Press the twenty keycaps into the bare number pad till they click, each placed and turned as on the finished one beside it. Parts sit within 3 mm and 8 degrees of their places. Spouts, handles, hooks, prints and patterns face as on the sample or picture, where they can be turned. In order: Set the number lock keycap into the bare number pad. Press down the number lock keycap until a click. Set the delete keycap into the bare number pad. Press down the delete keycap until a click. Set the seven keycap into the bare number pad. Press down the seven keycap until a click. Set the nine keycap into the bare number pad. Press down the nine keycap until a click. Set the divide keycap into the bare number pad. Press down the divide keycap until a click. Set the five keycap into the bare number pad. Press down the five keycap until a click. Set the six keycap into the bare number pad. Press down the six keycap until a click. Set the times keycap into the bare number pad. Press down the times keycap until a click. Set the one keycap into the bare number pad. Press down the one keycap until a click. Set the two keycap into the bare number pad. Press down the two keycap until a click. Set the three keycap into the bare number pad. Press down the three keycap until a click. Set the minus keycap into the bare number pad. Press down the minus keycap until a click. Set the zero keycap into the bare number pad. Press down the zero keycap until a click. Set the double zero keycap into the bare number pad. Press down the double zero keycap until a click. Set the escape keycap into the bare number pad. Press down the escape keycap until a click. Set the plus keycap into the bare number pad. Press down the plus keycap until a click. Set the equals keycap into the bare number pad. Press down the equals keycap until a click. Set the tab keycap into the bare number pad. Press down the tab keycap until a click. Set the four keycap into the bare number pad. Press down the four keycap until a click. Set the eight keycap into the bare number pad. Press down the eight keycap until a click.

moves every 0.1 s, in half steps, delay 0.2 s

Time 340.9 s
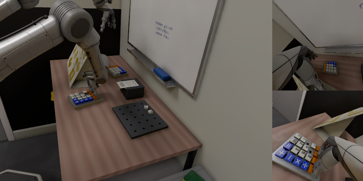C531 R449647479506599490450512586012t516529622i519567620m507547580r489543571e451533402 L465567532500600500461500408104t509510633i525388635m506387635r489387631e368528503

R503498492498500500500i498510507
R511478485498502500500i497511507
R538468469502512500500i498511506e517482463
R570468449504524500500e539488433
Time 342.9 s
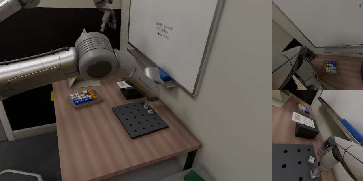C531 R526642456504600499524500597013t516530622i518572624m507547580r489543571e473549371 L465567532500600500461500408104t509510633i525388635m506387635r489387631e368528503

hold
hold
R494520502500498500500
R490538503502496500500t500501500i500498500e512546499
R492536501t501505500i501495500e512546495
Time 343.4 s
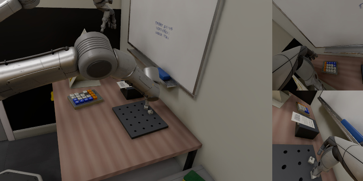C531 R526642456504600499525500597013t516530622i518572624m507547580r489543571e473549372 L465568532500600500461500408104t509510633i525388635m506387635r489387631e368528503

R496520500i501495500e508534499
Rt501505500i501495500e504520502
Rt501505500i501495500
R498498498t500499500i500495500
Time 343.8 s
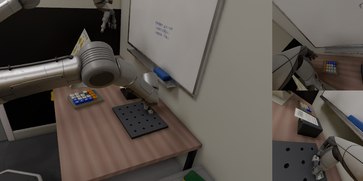C531 R525649457504600499523500597008t517534622i518568624m507547580r489543571e475555370 L465568532500600500461500408104t509510633i525388635m506387635r489387631e368528503

Rt500502499i500498499m500500499
Rt500504498i500497497m500500497r500500497
Ri500497498m500500496
Rt500506499r500500497
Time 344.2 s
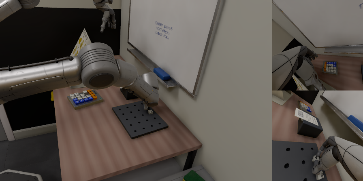C531 R525649457504600500523499597006t517534622i519565624m507547580r489543571e475556370 L465568533500600500461500408104t509510633i525388635m506387635r489387631e368528504

R498498500500494500500m500500497r500500497
R498496500500486500500m500500497r500500497e504526500
R498498500500474498500e510544499
R498498498500466498500m500500497r500501498e510554495
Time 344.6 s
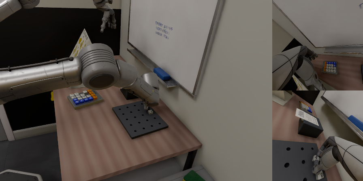C531 R525649457504600500520500598005t517535622i518566624m507547575r490544567e475556370 L465567532500600500461500408104t509510633i525388635m506387635r489387631e368528504

R498498498500470500500
R498498498500480502500t500503499e503540508
Rt500501500i500499500m500500501r500500501
Rt500499500i500501500m500500502r500499501
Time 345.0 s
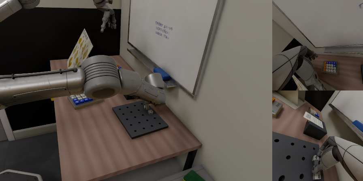C531 R525649457505600500499500600005t517535623i518566624m507547572r489545564e477563368 L465568532500600500461500408104t509510633i525388635m506387635r489387631e368528503

hold
Rt500498500i500502500
Rt500497500i500503500m500500502r500500502
Rt499496500i499504500m500500504r500500504
Rm500500505r500500504
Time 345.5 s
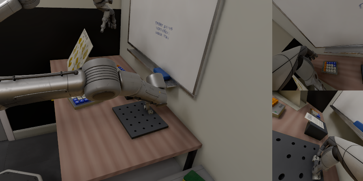C531 R525649457504600501497500600007t517534623i518567624m507547574r490544565e477565368 L465568532500600500461500408104t509510633i525388635m506387635r489387631e368528503

Rr500500503
Rm500500502r500500502
hold
Rm500500501r500500501
hold
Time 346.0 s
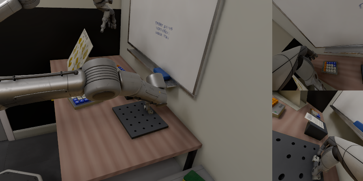C531 R525649457504600501497500600013t516530623i518571624m507547580r489544571e477565368 L465568532500600500461500408104t509510633i525388635m506387635r489387631e368528503

hold
R498482500e500506504
R500466500e500502500
R502464498e500500502
R502472498
R500484498
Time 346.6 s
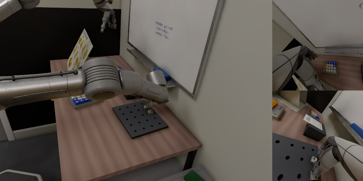C531 R525645457504600501497499600013t516530623i518571624m507547580r489544571e477564367 L465568532500600500461500408104t509510633i525388635m506387635r489387631e368528503

hold
R498498498
hold
hold
hold
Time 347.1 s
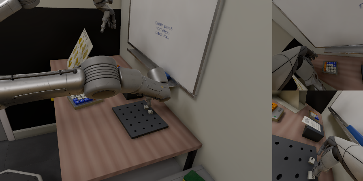C531 R526642456504600501497500600013t516530623i518571624m507547580r489544571e477563367 L465568533500600500461500408104t509510633i525388635m506387635r489387631e368528504

R494520500
R494538500498498498500t500503500i500498500
R494536500t501506500i501494500
R496520500
R496506500t501506500i501494500
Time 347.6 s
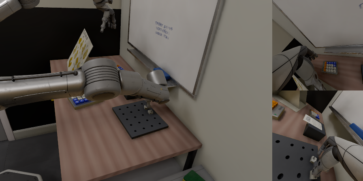C531 R526646456504600500497500600012t516531623i518571624m507547580r489544571e477566367 L465567532500600500461500408104t509510633i525388635m506387635r489387631e367528504

Rt500501499i500499499
Rt500504498i500496498m500500499r500500499
Rt500505498m500500497r500500497
Rm500500496
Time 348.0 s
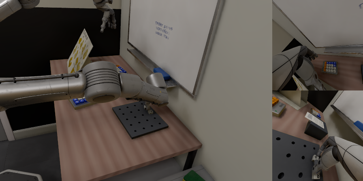C531 R525649457505600500496500600005t517535623i519566624m507547580r489544571e477567368 L465567532500600500461500408104t509510633i525388635m506387635r489387631e367528504

Rr500500497
R498500498500502500500m500500497r500500497
R498498498500508500500m500500497r500500497
R496498498500514500500
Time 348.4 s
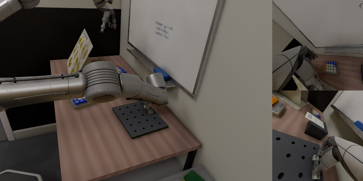C531 R525649457505600500496500600005t517535622i518566624m507547576r489544568e477567368 L465568532500600500461500408104t509510633i525388635m506387635r489387631e368528504

R496498500500526500500m500501498r500501498
R498498500500534500500
R498498500500530500500
R498498500500518498500t500503499i500497499
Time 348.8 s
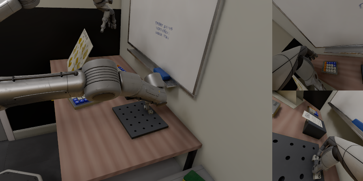C531 R525649456504600499507500600005t517535622i518566624m507547573r489544565e477564367 L465568532500600500461500408104t509510633i525388635m506387635r489387631e368528504

R498498500500508498500t500501500i500499500
R498498498t500499500i500501500
hold
R498498498500500500500t500499500i500502500
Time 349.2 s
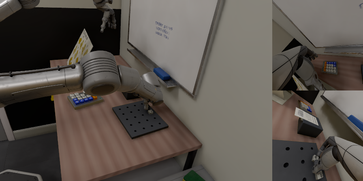C531 R525649457505600499522500597006t517535622i518566624m507548572r489545564e476560367 L465568532500600500461500408104t509510633i525388635m506387635r489387631e368528504

Rt500498500
Rt499496500i499503500
Ri499503500m500499503r500499503
R496498500m500499506r500499505
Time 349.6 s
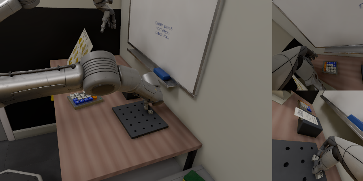C531 R526649456505600499523500597008t517533622i518568624m507548572r489545564e476560367 L465568532500600500461500408104t509510633i525388635m506387635r489387631e368528504

Rm500500506r500499505
Rr500500504
Rm499500502
hold
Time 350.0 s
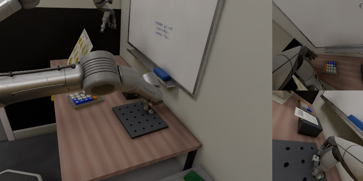C531 R525649456505600499523500597012t516530622i518571624m507547578r490543569e476560367 L465568532500600500461500408104t509510633i525388635m506387635r489387631e368528504

Rm500500501r500500501
hold
R498494500
R498480500
R498466498
R500464496e500496500
R502472496e500502500
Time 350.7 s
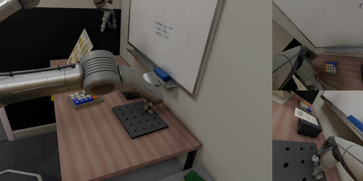C531 R525648456505600499523500597013t516530622i518571624m507547580r490544571e476559367 L465568532500600500461500408104t509510633i525388635m506387635r489387631e368528504

R502484498e500506504
Re500508506
hold
hold
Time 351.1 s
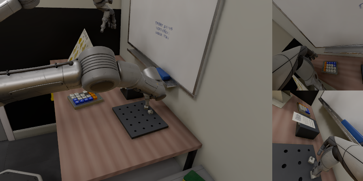C531 R526642456505600499523500597013t516530622i518571624m507547580r490544571e476556366 L465567532500600500461500408104t509510633i525388635m506387635r489387631e368528503

hold
R492520501500498500500
R490538503500496500500t500502500i500498500
R492536501t501505500i501495500
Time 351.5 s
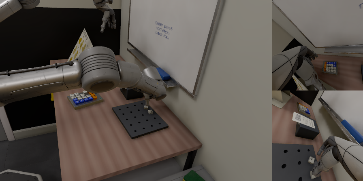C531 R526642456505600499522500597013t516530622i518571624m507547580r490544571e476557365 L465568532500600500461500408104t509510633i525388635m506387635r489387631e368528503

R496518502t501505500i501495500
R496508500t501505500i501495500
Rt500502500i500495500
Rt500503499i500497499r500500499
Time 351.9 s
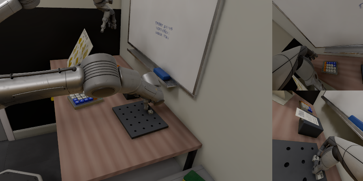C531 R525649457504600499521500598006t517534622i519567624m507547580r490544571e477561366 L465568532500600500461500408104t509510633i525388635m506387635r489387631e368528503

R498500498t500505498i500496497m500500497r500500497
hold
Rt500504499m500500496r500500497
Rt500504499m500500497r500500497
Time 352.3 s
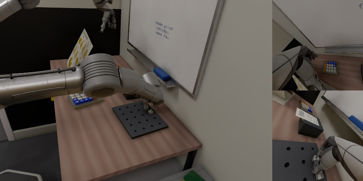C531 R525649457504600499521500598005t517535622i518566624m507547578r490544569e477561366 L465568532500600500461500408104t509510633i525388635m506387635r489387631e368528503

R498498500500494500500t500504499m500500497r500500497
R498496498500484500500t500504499i500497499m500500497r500501497
R498496498500474500500
R498498498500466500500
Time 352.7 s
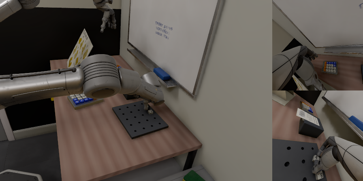C531 R525649457504600499518500598006t517535622i518566623m507547574r490544566e477562366 L465568532500600500461500408104t509510633i525388635m506387635r489387631e368528503

R498498500500470500500
R498498500500482500500t500503499
R496498500500492500500t500501500i500499500
Rt500499500i500501500
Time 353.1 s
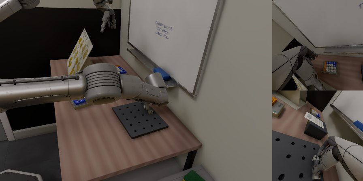C531 R525649457505600500497500600005t517535622i518566623m507547572r490545564e477568366 L465568532500600500461500408104t509510633i525388635m506387635r489387631e368528503

hold
Rt500499500i500502500
Rt499497500i499503500m500500502r500499502
Rt499496500i499504500m500500505r500499504
Rm500500506r500499505
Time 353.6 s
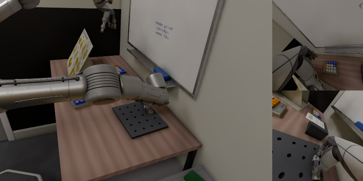C531 R525649457505600500495500600007t517534622i518567623m507547572r490545564e477569367 L465568532500600500461500408104t509510633i525388635m506387635r489387631e368528503

Rr500500504
Rm499500503r500500503
hold
Rm500500501
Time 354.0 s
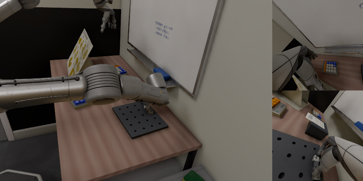C531 R525649457505600500495500600012t516530622i518571623m507547578r490543569e477569367 L465568532500600500461500408104t509510633i525388635m506387635r489387631e368528503

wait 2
R498500500t501504500i501497500
R498500500500498500500t501505500i501495500
Rt501505500
R498498498t501505500i500495500
Rt500501500i500499500
